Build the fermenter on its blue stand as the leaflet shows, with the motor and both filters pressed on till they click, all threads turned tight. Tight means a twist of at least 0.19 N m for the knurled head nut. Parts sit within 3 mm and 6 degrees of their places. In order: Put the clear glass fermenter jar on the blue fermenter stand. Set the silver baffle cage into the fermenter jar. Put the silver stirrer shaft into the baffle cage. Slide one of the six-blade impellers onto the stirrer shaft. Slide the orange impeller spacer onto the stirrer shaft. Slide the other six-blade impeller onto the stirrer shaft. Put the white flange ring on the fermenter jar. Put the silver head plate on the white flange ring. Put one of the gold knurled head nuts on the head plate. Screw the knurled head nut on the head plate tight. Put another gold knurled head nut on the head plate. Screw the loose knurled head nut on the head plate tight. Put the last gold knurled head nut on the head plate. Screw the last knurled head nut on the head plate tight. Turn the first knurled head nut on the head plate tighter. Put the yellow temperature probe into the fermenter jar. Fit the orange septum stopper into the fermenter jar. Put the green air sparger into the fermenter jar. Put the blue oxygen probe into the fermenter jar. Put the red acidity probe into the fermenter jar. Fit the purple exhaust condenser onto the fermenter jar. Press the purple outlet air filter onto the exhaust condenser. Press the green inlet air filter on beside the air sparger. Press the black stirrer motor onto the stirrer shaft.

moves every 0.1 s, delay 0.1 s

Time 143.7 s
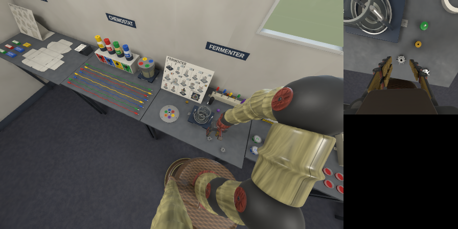C564 R572715310500600499598500480056e560548274

R502507492501498500500
R501502496
hold
hold
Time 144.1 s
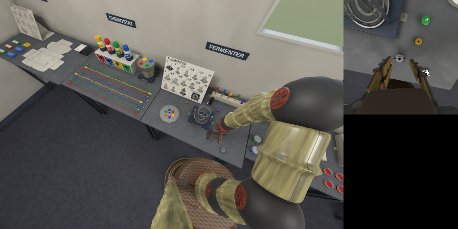C564 R573718308500600500598500482056e562550276

hold
R500507498500501500500
R500514498500502500500
R500516498
R501513500500501500500
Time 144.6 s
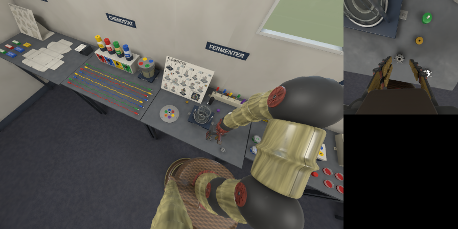C564 R573722307500600500598500480056e563553279

R500512498
R500510498
R500505498
R501501499
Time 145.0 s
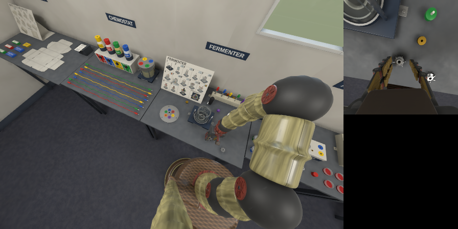C564 R573728307500600499598500479056e565558283

hold
R501498499500500500474
hold
R500499499
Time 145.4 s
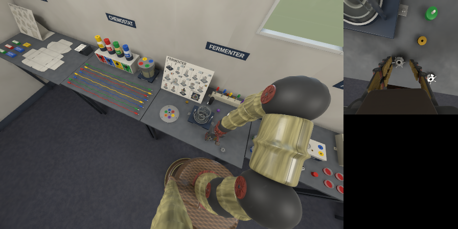C564 R573728307500600499598500479056e565558284

hold
hold
hold
hold
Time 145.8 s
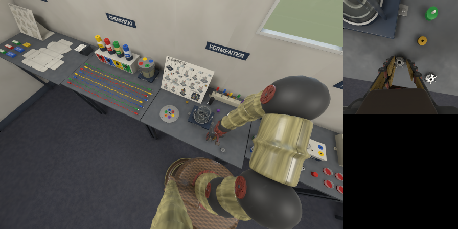C564 R573728307500600499598500479033e565558284

hold
hold
R501499499500500500497
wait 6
R500488501
R499475504500501500500
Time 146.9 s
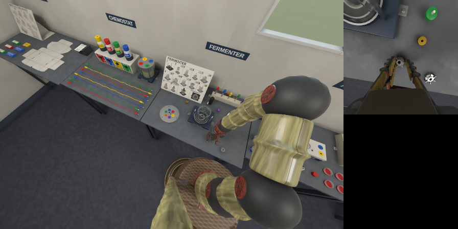C564 R573728307500600499598500479031e565558284

R497463511501502500500
R495457517500503500500
R494454522500504500500
R494453524500504500500
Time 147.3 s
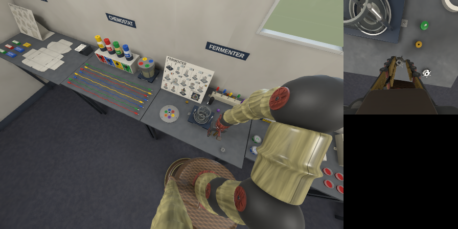C564 R572712313500600500597500476031e560549275

R494453525500504501500
R494454525500504501500
R493456527499504500500
R492459530499505500500
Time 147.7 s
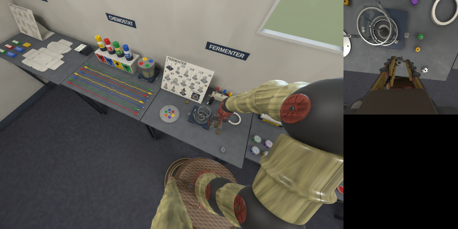C564 R569693324500600500596500471031e555540265

R490468537500506500500
R488478542500508501500
R487488545500508501500
R488495544501508500500
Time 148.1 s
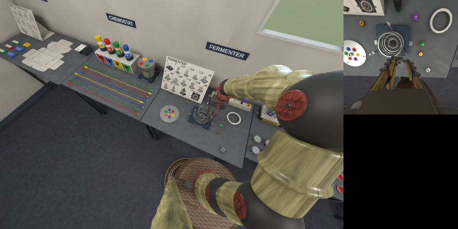C564 R564681341500600499592500461031e552538267

R492503530501505500500
R495507515501503500500
R499509504
R500507500
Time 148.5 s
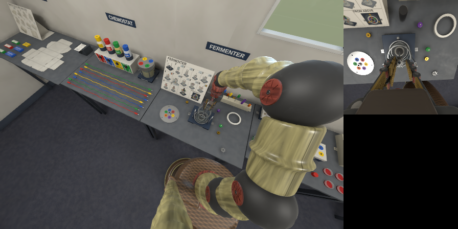C564 R561684352500600499589499455031e551543276

R501504498
R501502499
hold
hold
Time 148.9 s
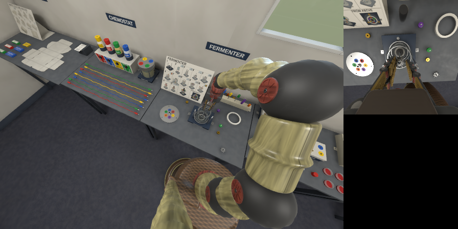C564 R561686352500600500589500455031e551543278

hold
R500503498500500501500
R500508498499500501500
R500511498
R500510499
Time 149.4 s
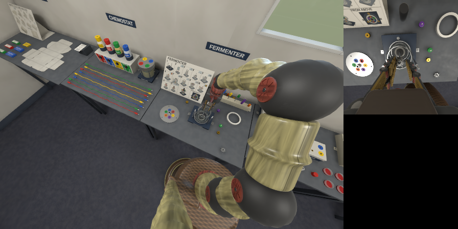C564 R561687352499600499589500455031e552544279

R500513498
R501518498
R501525498
R501530499
